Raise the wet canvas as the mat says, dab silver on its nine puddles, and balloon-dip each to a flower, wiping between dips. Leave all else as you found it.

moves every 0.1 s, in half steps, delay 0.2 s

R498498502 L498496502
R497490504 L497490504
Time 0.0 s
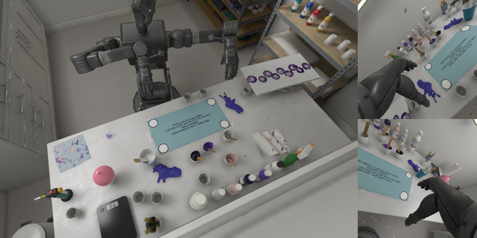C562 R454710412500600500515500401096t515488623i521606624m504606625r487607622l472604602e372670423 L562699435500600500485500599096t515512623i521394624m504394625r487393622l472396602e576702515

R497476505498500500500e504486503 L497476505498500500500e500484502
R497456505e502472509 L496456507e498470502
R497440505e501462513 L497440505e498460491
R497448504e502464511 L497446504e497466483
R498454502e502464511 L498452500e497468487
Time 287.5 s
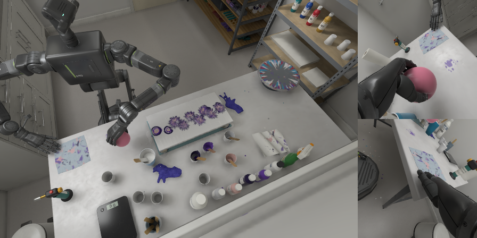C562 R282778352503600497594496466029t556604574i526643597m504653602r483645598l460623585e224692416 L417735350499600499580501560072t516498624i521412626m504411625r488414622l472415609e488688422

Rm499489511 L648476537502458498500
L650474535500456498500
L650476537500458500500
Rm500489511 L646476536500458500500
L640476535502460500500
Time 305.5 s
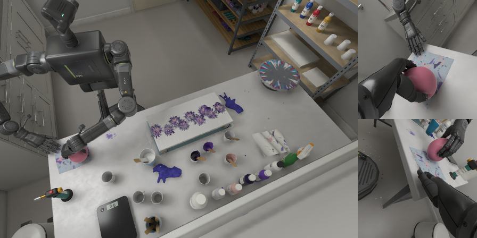C562 R282778352503600497594496466029t556604574i526643597m505653602r483645598l460623585e224691416 L345756332500600500600500495072t516498624i521412626m504411625r488415622l472415609e427706377

R496480507 L577432444500444500500e560456508
R497464505m500488510 L587442432500432500500e561458513
R497444504m500492506 L595448428500424500500e556458514
R500424502504502503500m500500499 L595448426500422500500e547454512
R505412495507508497500m500508493 L595448428500422500500e538452512
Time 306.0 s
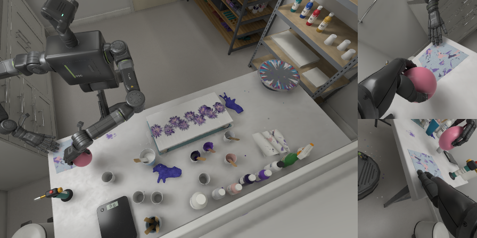C562 R281773353501600499594499466023t556604574i526643597m504641613r483645598l460623585e223684415 L363738318500600500592500540072t516498624i521412626m504411625r488415622l472415609e443693379

R513408488513516488500m500509492 L595450428500422500500
R520404473519528477500m500507494 L595450428500422500500
R526406462527540467500m500505495 L588452428498426500500
R529408457532548462500m500504496 L573460442498438500500
R533410458535550460500 L553470460498456500500
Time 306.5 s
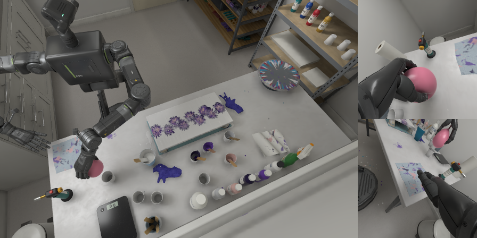C562 R285751349514599509586493450028t556604574i526643597m504651604r483645598l460623585e224672415 L385727300500600500550500587072t516498624i521412626m504411625r488415622l472415609e448683381

R533408458533550460500 L528482481500476500500
R533408458533550460500
R533410458533550460500
R533410460535550460500e500506500 L502498502
R532414462533550460500e500510500
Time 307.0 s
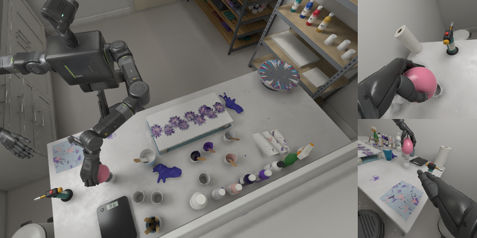C562 R293729338552583522555488417029t556604574i526643597m504653602r483645598l460623585e224673415 L392723294500600500531500595072t516498624i521412626m504411625r488415622l472415609e448680380

R534416464532548462500e497512505
R528430471525540468500e497512504
R521448480519528475500e498512502
R512472490511516486500
R507488497
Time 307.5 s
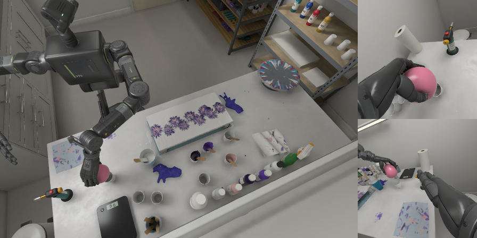C562 R301712330577561516522497403029t556604574i526643597m504653602r483645598l460623585e223674416 L393723294500600500531500595072t516498624i521412626m504411625r488415622l472415609e448680380

hold
hold
hold
hold
hold
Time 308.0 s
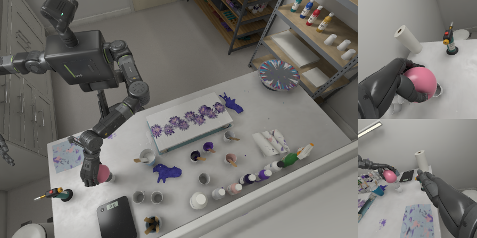C562 R302710329581557515518500402029t556604574i526643597m504653602r483645598l460623585e223675416 L392723294500600500531500595072t516498624i521412626m504411625r488415622l472415609e448679381

L503496505
L505496507
hold
hold
hold
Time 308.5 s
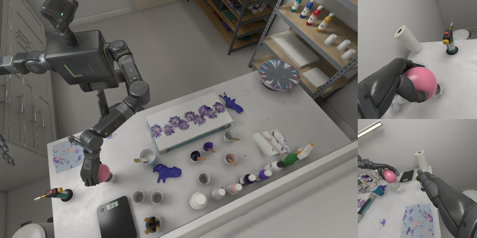C562 R302710329581557515518500402029t556604574i526643597m504653602r483645598l460623585e223675416 L393723295500600500531500595072t516498624i521412626m504411625r488415622l472415609e448679381

L502508502
L501520504
L501540506
L501554506
L500564508
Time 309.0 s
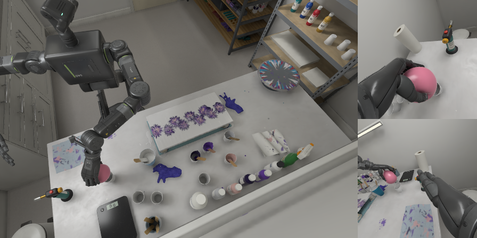C562 R302710329581557515518500402029t556604574i526643597m504653602r483645598l460623585e223675416 L393726295500600500531500595072t516498624i521412626m504411625r488415622l472415609e449681381

L501562506
L501552506e502522500
L501540504
L501524504
L502512502
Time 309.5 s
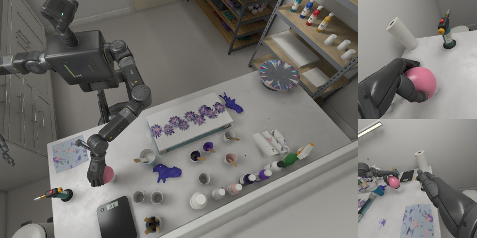C562 R302710329581557515518500402029t556604574i526643597m504653602r483645598l460623585e223675416 L392740296500600500531500595072t516498624i521412626m504411625r488415622l472415609e449688381

Lt499500500i500497500m500496500r500495500l500494498
Lt499512498i500485498m500485498r500482499l500486495
Lt500518496i500478496m500479497r500479497l500481493
Lt500516495i500480495m500482496r500481496l500485494
Lt500511496m500488497r500487497l500489494
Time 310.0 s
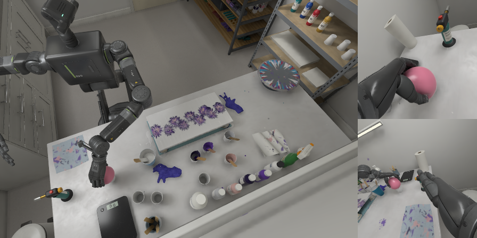C562 R302710329581557515518500402029t556604574i526643597m504653602r483645598l460623585e223675416 L392742296500600500531500595090t515506623i521402625m504401625r487403622l472406606e449689381

L502496502t500504499i500497499m500496499l500494496
L502484502t500500501r500497500
L502468502t500498500m500501500
L502442502t500499500m500501500r500501500
L502422502
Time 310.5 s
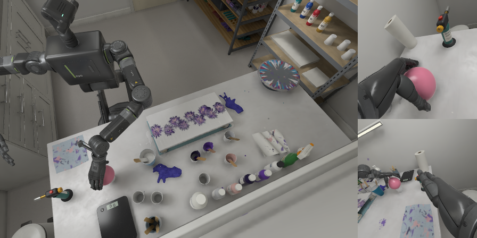C562 R302710329581557515518500402029t556604574i526643597m504653602r483645598l460623585e223675416 L392741296500600500531500595096t515519620i521388621m504387622r487386618l472391599e449689381

L502406502
L503406507500498502500t500502499i500498498m500498499r500498499l500498498e502452500
L511414525501494513500e527460516
L525426548501488523500r500498499
L545442579504482540500
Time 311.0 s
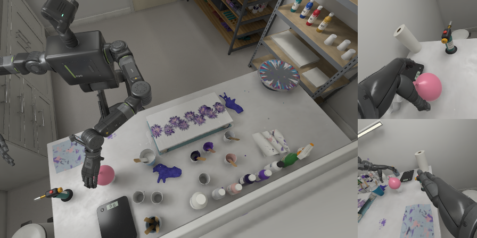C562 R301710329581557515518500402029t556604574i526643597m504653602r483645598l460623585e223675416 L393720297498600500530501595096t515519619i521387620m504386621r487386618l472389597e451678382

L554452603504476552500
L562462617504474560500
L561466621506472562500e618530631
L561468621506472562500
L559468622506472562500
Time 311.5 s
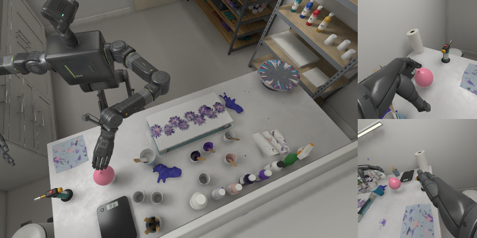C562 R302710329581557515518500402029t556604574i526643597m504653602r483645598l460623585e223675416 L402710317463593498512507599096t515520619i521386619m504385621r487385617l472388597e472681398

L557468620506474560500
L554470613505476556500
L543478590505480546500
L530484563503486533500
L514492531502492519500
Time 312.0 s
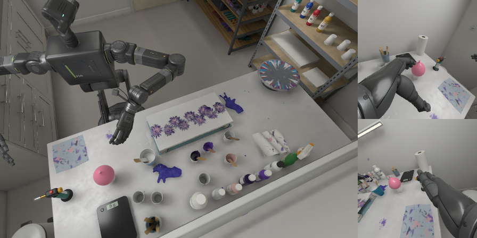C562 R302709329581557515518500402029t556604574i526643597m504653602r483645598l460623585e223675416 L414701345426566488487503599096t515520619i521386619m504385621r487385617l472388597e492686433

hold
hold
hold
hold
hold
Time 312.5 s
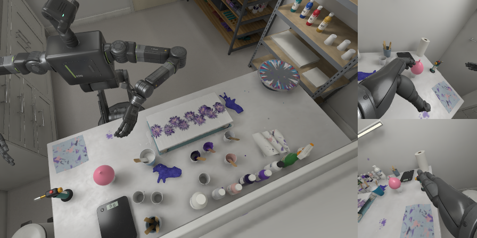C562 R302709330581557515518500402029t556604574i526643597m504653602r483645598l460623585e223675416 L416700350419557485482500598096t515520619i521386619m504385621r487385617l472388597e494685446

hold
L500500500
hold
hold
hold
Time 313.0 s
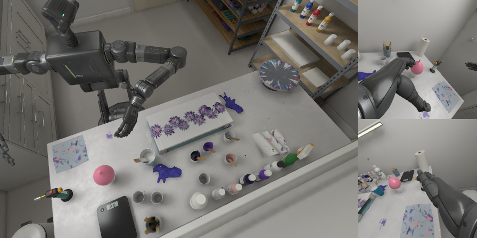C562 R302709330581557515518500402029t556604574i526643597m504653602r483645598l460623585e223675416 L416700350419557485482500598096t515520619i521386619m504385621r487385617l472388597e494685446

hold
hold
hold
hold
hold
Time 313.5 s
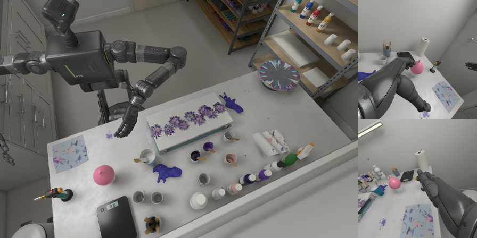C562 R302709330581557515518500402029t556604574i526643597m504653602r483645598l460623585e223675416 L416700350419557485482500598096t515520619i521386619m504385621r487385617l472388597e494685446

hold
hold
hold
hold
hold
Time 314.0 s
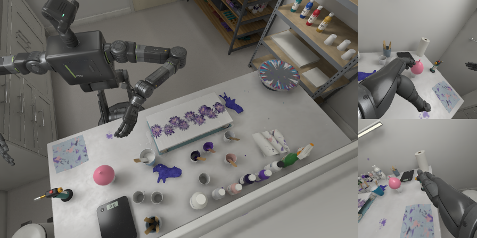C562 R302709330581557515518500402029t556604574i526643597m504653602r483645598l460623585e223675416 L416700350419557485482500598096t515520619i521386619m504385621r487385617l472388597e494685446

hold
hold
hold
hold
hold
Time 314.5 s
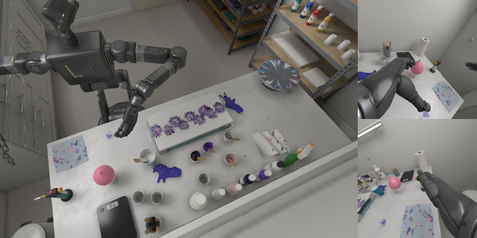C562 R302709330581557515518500402029t556604574i526643597m504653602r483645598l460623585e223675416 L416700350419557485482500598096t515520619i521386619m504385621r487385617l472388597e494685446

done
